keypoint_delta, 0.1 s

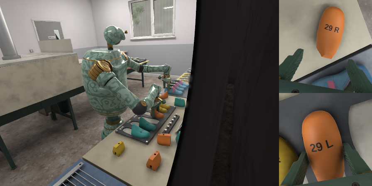R 94 595 1029, -1 100 0, -58 -1 -81, 63. L 245 526 1406, -1 100 0, -28 0 96, 81. Base. Camera 625, -2 37 93, 100 6 0

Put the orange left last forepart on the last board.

R500500500506501508493501490 L492506499
